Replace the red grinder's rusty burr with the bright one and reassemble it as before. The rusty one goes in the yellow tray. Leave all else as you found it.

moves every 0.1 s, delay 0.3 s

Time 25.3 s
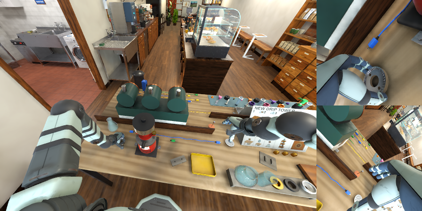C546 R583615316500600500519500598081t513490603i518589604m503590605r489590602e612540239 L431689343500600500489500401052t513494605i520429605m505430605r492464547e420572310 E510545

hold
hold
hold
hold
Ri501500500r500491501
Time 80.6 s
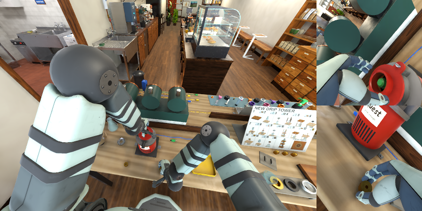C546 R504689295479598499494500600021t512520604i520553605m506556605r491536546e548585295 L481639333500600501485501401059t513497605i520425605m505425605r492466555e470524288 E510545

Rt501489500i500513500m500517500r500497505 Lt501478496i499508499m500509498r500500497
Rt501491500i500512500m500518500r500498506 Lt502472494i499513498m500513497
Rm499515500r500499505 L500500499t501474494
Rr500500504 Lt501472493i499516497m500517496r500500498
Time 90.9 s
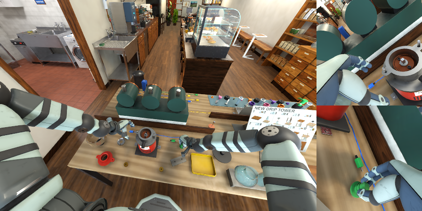C546 R542682330500600500467501595012t513525604i520548605m505550605r491535547e589578284 L460638332530595495485500401068t512501604i520420606m505420605r492466555e408534287 E510545

hold
hold
hold
R501500499 L500499499
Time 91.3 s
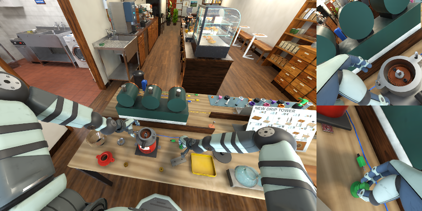C546 R542685330500600499467501595012t513525604i520548605m505550605r491535547e588580284 L466639335534594495485500401068t512501604i520420606m505420605r492466555e412536292 E510545

Rt499510497r500501499
hold
hold
R500499499
hold
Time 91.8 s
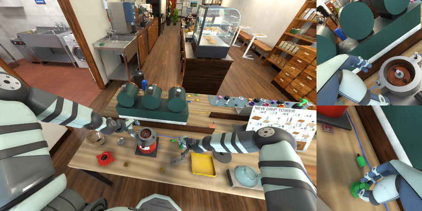C546 R542685330500600499467501595012t513525604i520548605m505550605r491536547e588580285 L466639335534594495485500401068t512501604i520420606m505420605r492466555e412536292 E510545

R499499499
hold
hold
hold
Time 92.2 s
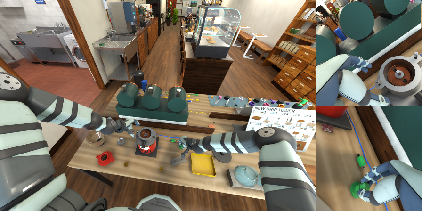C546 R542685330500600499468501595012t512525604i520548605m505551605r491536546e588580285 L466639335534594495485500401068t512501604i520420606m505420605r492466555e412536292 E510545

R500500499
R500501499
R500502499e503506498
R501503499e503506498
R501499499e498500501
Rt501511496e497497502
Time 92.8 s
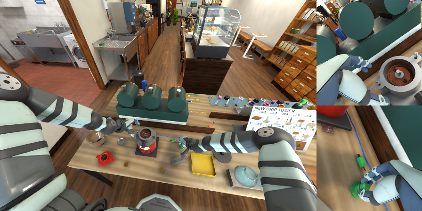C546 R542685330500600500467501595012t512525604i520548605m505551605r491536546e588580285 L466639335534594495485500401068t512501604i520420606m505420605r492466555e412536292 E510545

hold
Rt502511497
hold
hold
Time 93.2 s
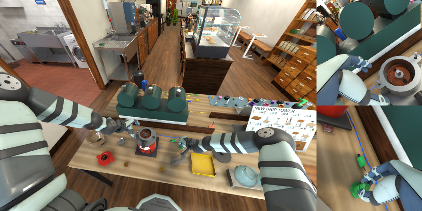C546 R542685330500600500468501595012t512525604i520548605m505551605r491536546e588581285 L466639335534594495485500401068t512501604i520420606m505420605r492466555e412536292 E510545

Rt501508498i499497499m500495498 Lt500497500i500501500m500502500
Rt500503499i500499499m500498499 Lt500494500i500504500m500505500
Rt499500500i500501500m500501500 Lt500494500i500508500m500505500
Rt500499500 Lt500494500i500504500m500505500
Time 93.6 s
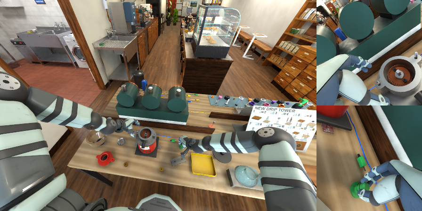C546 R542685330500600500467501595012t512525604i520548605m505551605r491536546e588580285 L466639335534594495485500401068t512501604i520420606m505420605r492466555e412536292 E510545

Ri500501500m500501500 Li500504500m500505500
Rt500499500i500501500m500501500 Lt500499500i500499500m500501500
Rt500497500i500503500m500503500 Lt500494500i500503500m500502500
Rt500493500i500508500m500508500r500499502 Lt500499500i500501500
